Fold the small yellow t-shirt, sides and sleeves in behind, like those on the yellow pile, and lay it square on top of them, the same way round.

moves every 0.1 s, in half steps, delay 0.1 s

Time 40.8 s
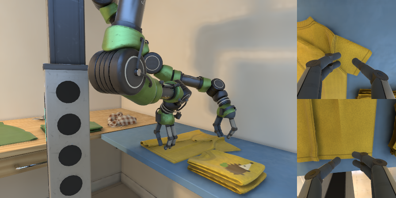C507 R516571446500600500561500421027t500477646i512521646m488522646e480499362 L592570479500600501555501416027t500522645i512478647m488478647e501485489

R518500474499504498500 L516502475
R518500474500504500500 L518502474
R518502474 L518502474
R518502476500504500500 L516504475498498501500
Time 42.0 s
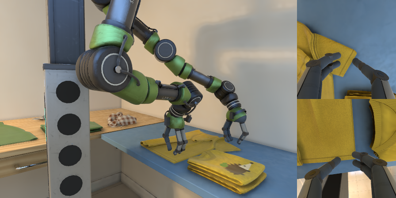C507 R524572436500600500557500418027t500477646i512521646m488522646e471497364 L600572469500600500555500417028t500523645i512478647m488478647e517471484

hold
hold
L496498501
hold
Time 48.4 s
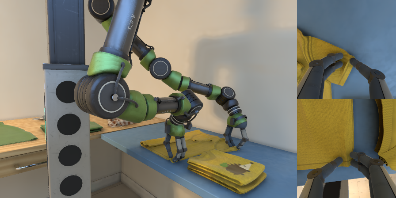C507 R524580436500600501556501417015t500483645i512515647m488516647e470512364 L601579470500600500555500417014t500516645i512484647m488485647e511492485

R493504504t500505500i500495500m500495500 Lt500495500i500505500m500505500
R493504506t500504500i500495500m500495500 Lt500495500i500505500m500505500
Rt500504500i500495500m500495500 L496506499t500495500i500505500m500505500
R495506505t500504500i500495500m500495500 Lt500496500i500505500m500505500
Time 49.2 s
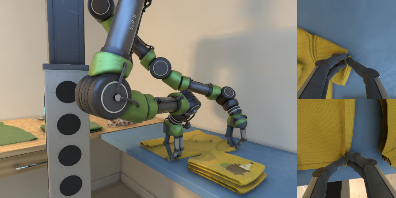C507 R523579437500600501556500417000t500491646i512506648m488507647e472512363 L602579469500600500555500417000t500507646i512493648m488494648e512491485

R496506501t500511494i500489495m500490495 Lt500487494i500510495m500510495
R496504501t500521489i500481491m500482491 L496504499t500477488i500517491m500517491
Rt500527484i500476487m500477488 Lt500472483i500522488m500522488
hold
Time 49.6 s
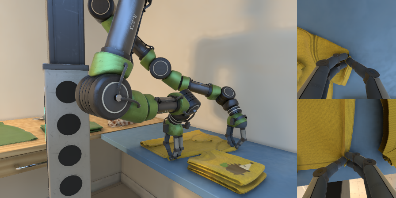C507 R523580438500600501556500417000t500492645i512505647m488505647e472512363 L601579470500600500555500417000t500507646i512494647m488495647e511492485

L494504500
R498504499
Ri500478488
L496504499
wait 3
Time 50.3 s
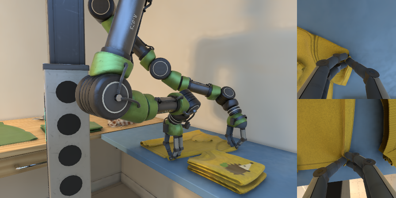C507 R523580438500600501556500417000t500493645i512504647m488505647e472512363 L601579470500600500555500417000t500506645i512494647m488496647e511492485

R498502499498500501500 L496502499
L494498502
R496500501498500499500 L494492502498500499500
R496498501495500497500 L493486504
R496496501 L493480504497500497500
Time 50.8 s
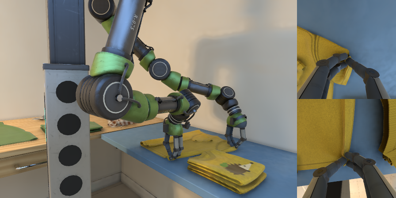C507 R523580438500600500556500417000t500493645i512504647m488505647e472512363 L601579470500600499555500417000t500506645i512494647m488496647e511493485

R496494501495500497500 L491476507495500495500
R495492504495500495500 L492470508495500495500
R493490506495500495500 L489466511493500496500
R493488506493500496500 L488460516493500496500
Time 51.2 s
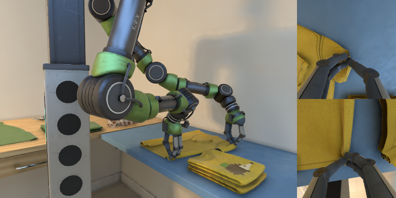C507 R523579438502600497556496418000t500493645i512504647m488505647e473512362 L600575471502600497555496417000t500506645i512494647m488496647e506496486

R493488506492500494500 L485460519492500494500
R492486508492500494500 L485458521492500494500
R492486508492500494500 L481458522492500494500
R491486511492500494500 L480458526492500494500
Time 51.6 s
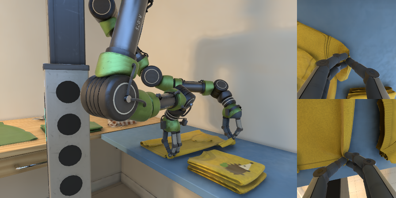C507 R522577439505600493556491418000t500493645i512504647m488505647e476513361 L598569474505600493555491417000t500506645i512494647m488496647e501501488

R491488511492500494500 L478460527492500494500
R491488511492500494500 L477464529492500494500
R491490511492500494500 L479468529493500496500
L483478521493500498500
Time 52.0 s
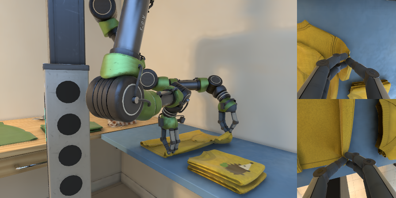C507 R521575441509599488556485418000t500493645i512504647m488505647e479513360 L595562478509599488555485418000t500506645i512494647m488496647e495504490

hold
hold
R498498501
hold
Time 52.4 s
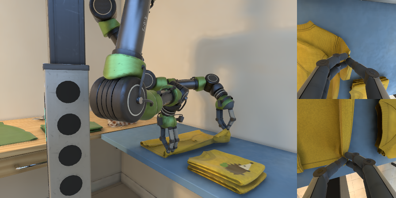C507 R521574441510599486556483419000t500493645i512504647m488505647e481514360 L594560480509599486555483418000t500506645i512494647m488496647e493506491

L498498501
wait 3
R495496504496500499500 L491490511497500497500
R491494507493500498500 L481482522495500495500
R489492511492500494500 L476478532492500494500
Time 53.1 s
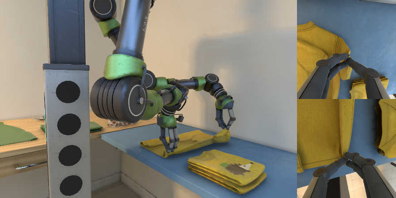C507 R520574442510598485556482419000t500493645i512504647m488505647e481514360 L594560481510598485554482418000t500506645i512494647m488496647e493506492

R489492513492500494500 L473476537492500494500
R489492513492500494500 L471478537492500494500
R489492513492500494500 L472482539492500494500
R487494514492500494500 L472486539492500494500
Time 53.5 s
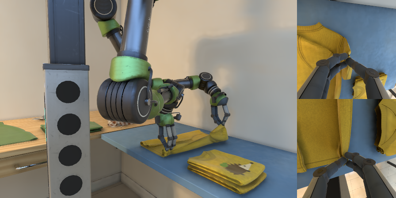C507 R519573444513597481555477420000t500493645i512504647m488505647e485515361 L589556486513597481554477419000t500506645i512494647m488496647e488508494

R487494514492500494500 L472490539492500494500
R487496514490500494500 L470492540492500494500
R489496513490500494500 L470494540492500494500
R489498513490500494500 L470500540491500496500
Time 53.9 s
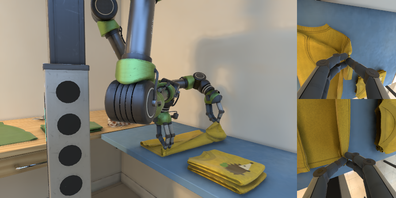C507 R517572446517596476554471421000t500493645i512504647m488505647e488516363 L585555493517596476553471420000t500506645i512494647m488496647e484510496

R489498513492500494500 L472502539490500494500
R489498513492500494500 L472506539490500494500
R487500514492500494500 L471510537492500494500
R489502511492500494500 L473512537493500496500
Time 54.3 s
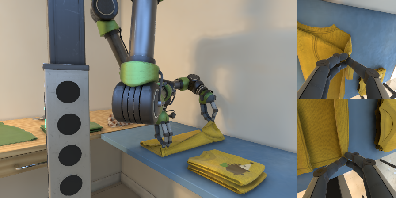C507 R516572448520594472553465423000t500493645i512504647m488505647e491517366 L581555499520594471552465422000t500506645i512494647m488496647e480511498

R489502511492500494500 L475516536493500496500
R491502511492500494500 L476520534492500494500
R491504511492500494500 L476524532492500494500
R491506511492500494500 L477526529492500494500
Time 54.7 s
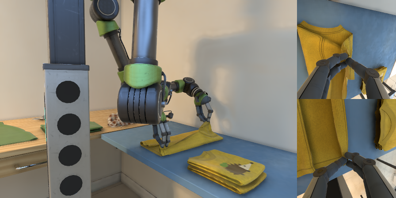C507 R515572450523592467552460424000t500493645i512504647m488505647e493517370 L577558505522592467551460424000t500506645i512494647m488496647e477512500

R491506511492500494500 L477528529492500494500
R490506509490500494500 L478530527492500494500
R492506508492500494500 L480532524492500494500
R494508508493500496500 L481534522492500494500
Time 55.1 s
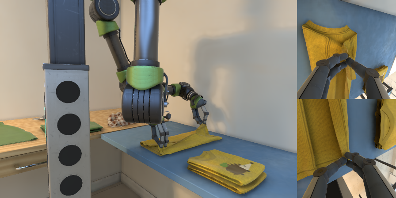C507 R513573451526589463550455427000t500493645i512504647m488505647e495518373 L574563509526589463549455426000t500506645i512494647m488496647e475513502

R493510506493500496500 L485534519492500494500
R493508506493500496500 L486534518492500494500
R495508504493500496500 L489532513493500496500
R495508504493500496500 L491530511495500495500
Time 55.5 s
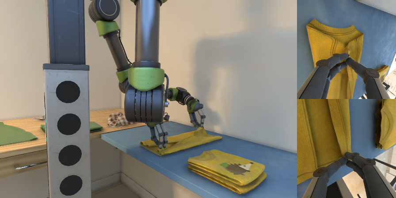C507 R513574453528587459549450429000t500493645i512504647m488505647e496519377 L571568513528587459548450428000t500506645i512494647m488496647e475512503

R497506503495500495500 L492526508495500497500
R496506501495500495500 L493522506497500497500
R498504501 L495518504497500497500
L497514503
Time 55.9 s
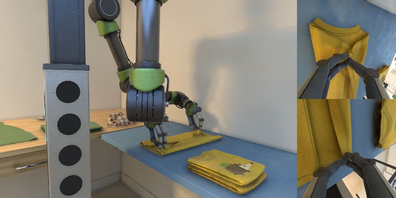C507 R512576453530585456548447430000t500493645i512504647m488505647e496519379 L570573514530585456547447429000t500506645i512494647m488496647e475512505

R498502499 L498510501498500499500
R498502499499500498500
hold
hold
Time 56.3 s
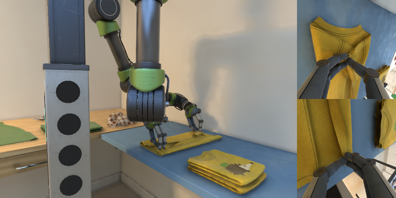C507 R512576453531584455548446431000t500493645i512504647m488505647e497519380 L570575514531584455546446430000t500506645i512494647m488496647e476511506

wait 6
Rt500522487i500482490m500482491 Lt500478487i500518490m500517490
Rt500506495i500498496m500497496 Lt500494495i500503496m500502496
Rt500487499i500516499m500515499 Lt500514499i500486499m500484499
Rt500481501i500519500m500520500 Lt500518501i500480500m500484500
Rt500479502i500522501m500522501 Lt500522502i500480501m500478501
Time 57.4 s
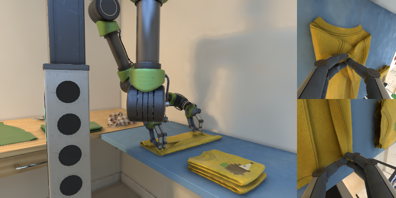C507 R512576453531584455547446431000t500491644i512507646m488507645e497519380 L570575514531584455546446430000t500508643i512492646m488493645e476511506

Rt500489501i500512501m500512501 Lt500512501i500489501m500487501
Rt500497500i500505500m500504500 Lt500505500i500496500m500494500
Lm500499500
hold
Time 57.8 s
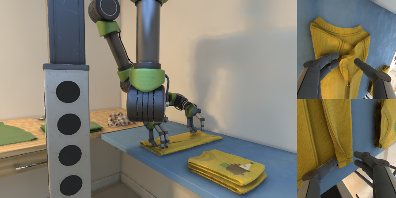C507 R512576453531584455547446431036t500473645i512526647m488526646e497519380 L570575514531584455546446430036t500527645i512474647m488474646e476511506

hold
Rt500499500
hold
R499498498501500502500
L499498498502500501500
R499498498502500501500
R498498501502500501500 L499496498502500501500
R498498501505500503500 L498496499504500501500
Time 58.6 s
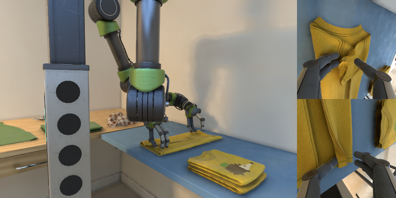C507 R512576453530584456548446431036t500473645i512526647m488526646e496519380 L570575514530585456547447429036t500527645i512474647m488474646e476511506

R498498501505500503500 L498496499505500503500
R498498501505500503500 L496496501505500503500
R498498501505500503500 L496496501505500505500
R496498501505500505500 L497496503505500505500
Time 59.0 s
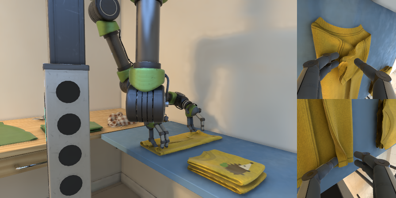C507 R512576454529586458549449429036t500473645i512526647m488526646e496519379 L570574515529586458547449428036t500527645i512474647m488474646e476512505

R497498503507500504500 L497496503507500504500
R497498503510500506500 L497496503510500506500
R495496504515500508500 L495496504513500509500
R493496504518500512500 L495496504518500512500
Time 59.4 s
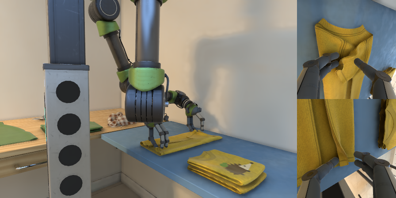C507 R512576454527588462550453427036t500473645i512526647m488526646e496519377 L570574515526589462549454426036t500527645i512474647m488474646e475512505

R493496506520500513500 L493496504520500513500
R494496508521500515500 L493496506521500515500
R492496508521500515500 L492496508521500515500
R491496511521500515500 L491498511521500515500
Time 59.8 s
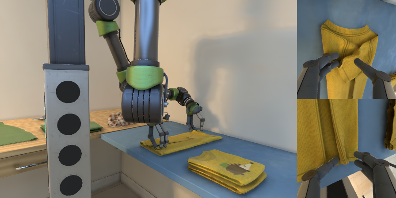C507 R511575456520594472553465423036t500473645i512526647m488526646e495518373 L568574517519594472552466422036t500527645i512474647m488474646e475512503

R489498513520500513500 L489498513520500513500
R487498514520500513500 L487498514520500513500
R487498514518500514500 L489496513520500511500
R487498514518500512500 L489496513518500512500
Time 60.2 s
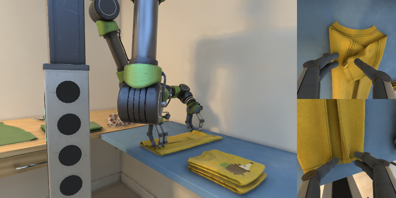C507 R509575458512598482555478420036t500472645i512526647m488526646e493517370 L567574519512598482554479419036t500527645i512474647m488474646e475513502

R489498513517500510500 L489496513516500512500
R489498513515500510500 L489498513515500510500
R489498513513500509500 L491498513513500509500
R491498513513502509500 L491498511513500509500
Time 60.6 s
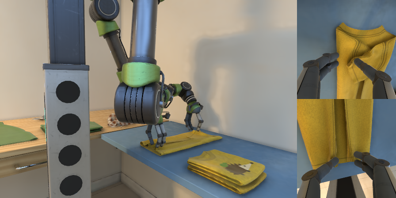C507 R507575461506599491557489418036t500473645i512526647m488526646e492517368 L565574522506599491555489417036t500527645i512474647m488474646e476513501

R491498511510500507500 L490498509510500507500
R492498508510500506500 L492498508510500506500
R491500507507500504500 L493498506507500504500
R493500506505500505500 L493500506507500504500
